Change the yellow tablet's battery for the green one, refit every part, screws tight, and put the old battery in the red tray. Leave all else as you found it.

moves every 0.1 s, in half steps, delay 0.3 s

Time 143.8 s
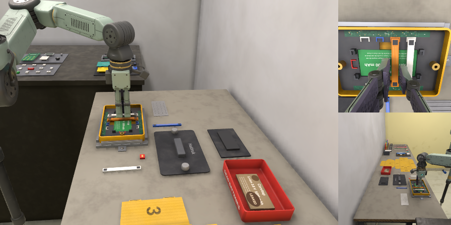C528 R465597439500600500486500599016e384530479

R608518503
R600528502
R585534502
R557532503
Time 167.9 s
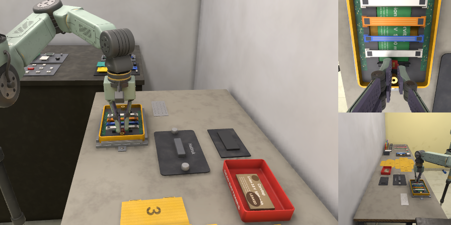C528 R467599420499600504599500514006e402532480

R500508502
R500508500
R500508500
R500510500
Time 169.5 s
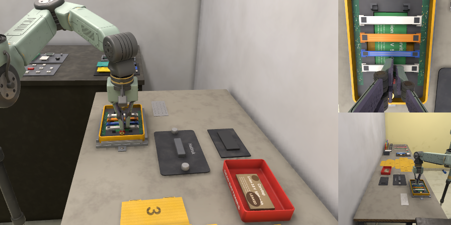C528 R467601425497599514599500515004e404529479

hold
R500488500500500500540
R503476506500500500540
R515472528498500498540
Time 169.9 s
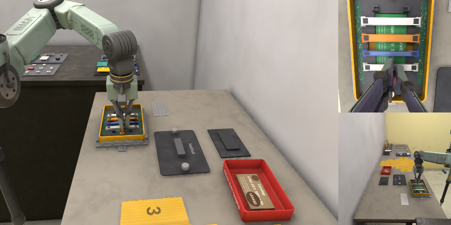C528 R467600425498599515599500515004e404529478

R529478554496500499540
R543488580492500499540
R552498593492500499540
R555504600492500499536
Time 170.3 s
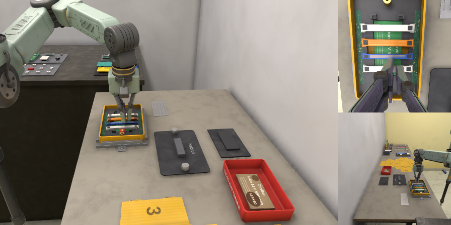C528 R470595429498599514599500515005e402528478

R557508602491502497500
R555514599491502497500
R552518597493500497500
R546526586496500499500
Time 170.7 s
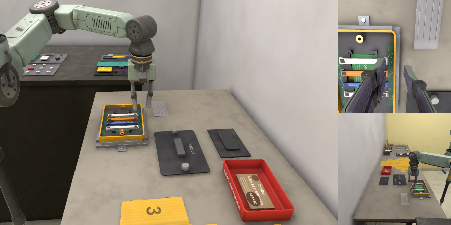C528 R481595449498600507599501515035e398533481

R540530571496500499500
R525534541
R510534513
R502526502
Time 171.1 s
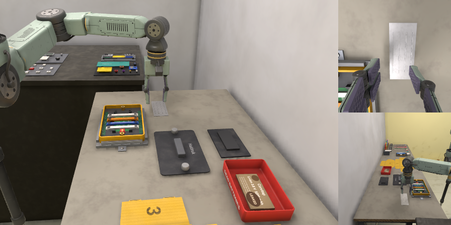C528 R491599469499600501599501514050e402540482

R502514498
hold
hold
R500500500
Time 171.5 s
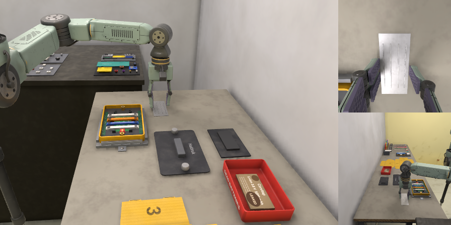C528 R493605472500600500599500514050e404544483

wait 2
R498504500
R498508500
R500512502
R502512500
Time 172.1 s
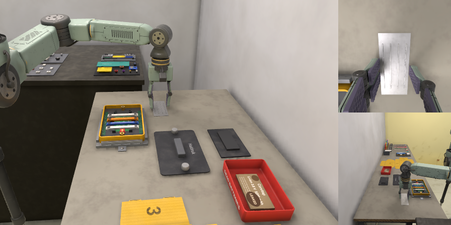C528 R493606472500600500599500514050e404545483

R500510500
R500508500
R500508500
hold
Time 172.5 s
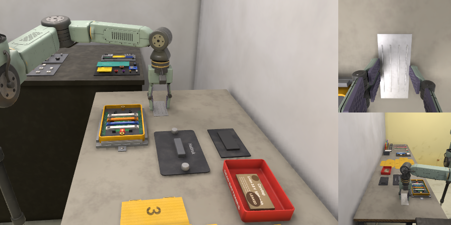C528 R493608472500600500599500514050e404546483

R500508500500500500490
R500508500500500500490
R500508500500500500490
R500510500500500500490
hold
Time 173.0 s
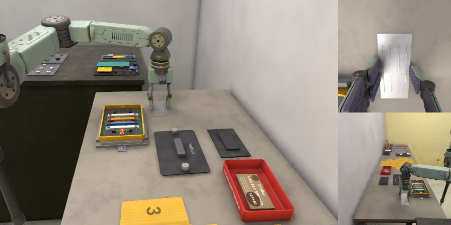C528 R493608472500600500599500514049e404546483

hold
R500510500500500500494
hold
hold
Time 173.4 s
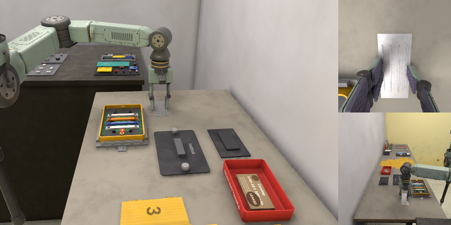C528 R493608472500600500599500514041e404546483

hold
R500498500
R497484496
R485458482
R470440462
R449442437
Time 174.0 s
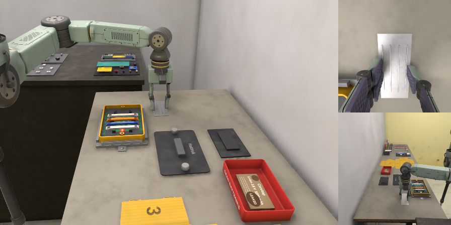C528 R493608472500600500599500514041e404546483

R434458418
R424472407
R424484405
R426498409
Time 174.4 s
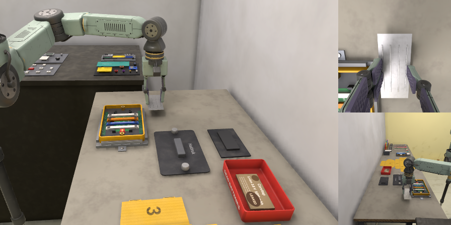C528 R487597465501600501599499514041e398540482

R434512418
R452524439496498501500
R474530466
R490526485
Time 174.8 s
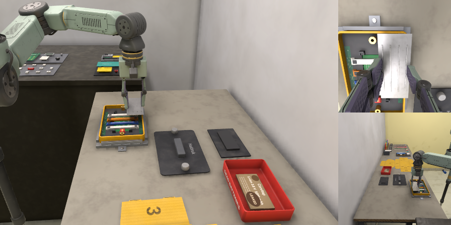C528 R471593445501600501599499514041e388535481

R497514496
R500506500
hold
hold
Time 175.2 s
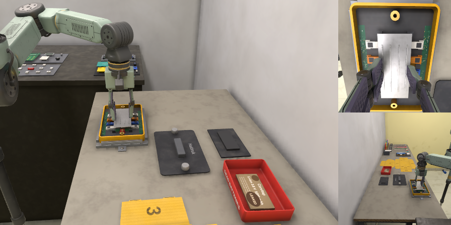C528 R464599436500600500599500515041e386537482

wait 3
R500502502500502500500
hold
R500504500
R500504500
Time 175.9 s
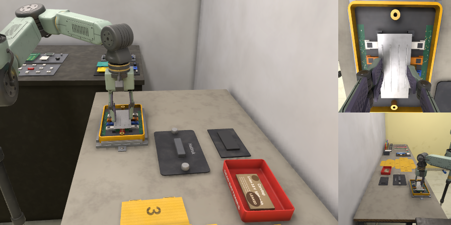C528 R464600436500600500599500515041e386537482

R500504500
R500504500
R500504500
hold
